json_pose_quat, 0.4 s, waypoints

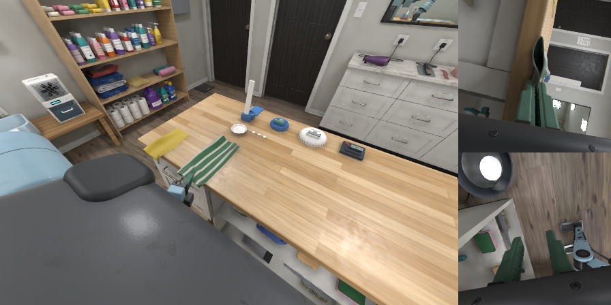R 239 -459 799, 0 -1 -100, -100 0 0, 31. L 360 372 859, 91 38 -16, 18 0 98, 3. Base. Head 35 46. Camera 151 46 1367, 57 40 -72, 57 -82 0
{"right": {"position": [0.239, -0.459, 0.799], "rotation": [0.004, 0.708, -0.707, 0.005], "gripper": 0.031}, "left": {"position": [0.360, 0.372, 0.859], "rotation": [0.340, 0.444, 0.621, 0.550], "gripper": 0.003}, "base": [0.000, 0.000, 0.000], "head": [0.612, 0.804]}

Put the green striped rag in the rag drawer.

{"right": {"position": [0.240, -0.459, 0.799], "rotation": [0.004, 0.708, -0.707, 0.004]}, "left": {"position": [0.385, 0.374, 0.877], "rotation": [0.250, 0.515, 0.661, 0.486], "gripper": 0.002}}
